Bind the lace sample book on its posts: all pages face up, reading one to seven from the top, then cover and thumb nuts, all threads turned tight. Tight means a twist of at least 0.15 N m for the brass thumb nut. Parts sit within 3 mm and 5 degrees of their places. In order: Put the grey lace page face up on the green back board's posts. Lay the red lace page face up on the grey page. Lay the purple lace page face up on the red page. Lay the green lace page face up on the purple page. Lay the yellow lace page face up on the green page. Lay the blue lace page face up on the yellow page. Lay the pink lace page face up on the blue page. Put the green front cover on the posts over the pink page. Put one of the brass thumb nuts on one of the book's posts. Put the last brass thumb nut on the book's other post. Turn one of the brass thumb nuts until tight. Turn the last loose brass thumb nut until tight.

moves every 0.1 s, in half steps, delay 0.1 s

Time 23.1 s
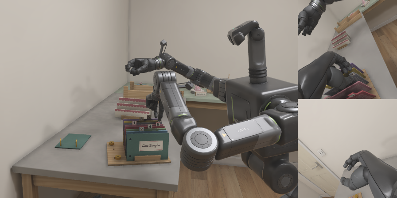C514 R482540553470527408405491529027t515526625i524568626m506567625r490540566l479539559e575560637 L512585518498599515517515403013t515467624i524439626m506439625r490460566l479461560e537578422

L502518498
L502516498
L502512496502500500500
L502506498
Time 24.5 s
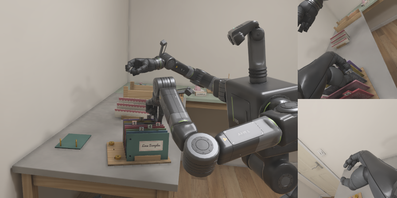C514 R482540553470527408405491529027t515526625i524568626m506567625r490540566l479539559e575560637 L511589518498599516517516403001t515462625i524447626m506445625r490460566l479461560e538581421

Lt500496498i499502499m500501499
Lt502478491i497511496m500508495r500499498l500499498
Lt505463480i495518491m499515490r500500497l500500497
Lt507457473i494523488m498520488l501500497
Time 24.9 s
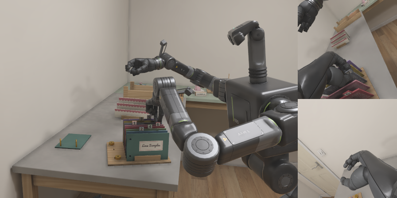C514 R482540553470527408405491529027t515526625i524568626m506567625r490540566l479539559e575560637 L511589517498599516518516403000t515459624i524447626m506447625r490460564l479461558e538581421

Lm498520487r500500497l501500497
Lr500500497
Li494523487l500500498
Lr500500497l500500498
hold
Lr500499497l500499498
hold
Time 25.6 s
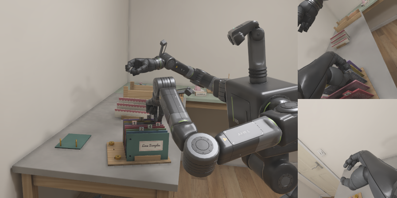C514 R482540553470527408405491529027t515526625i524568626m506567625r490540566l479539559e575560637 L511589518498599516517516403000t515458623i524447625m506447625r491460558l479460553e538581421

hold
L502496498t506460474r499499498l500499498
L502492498
L502482498
L502462500r500498499l500499499
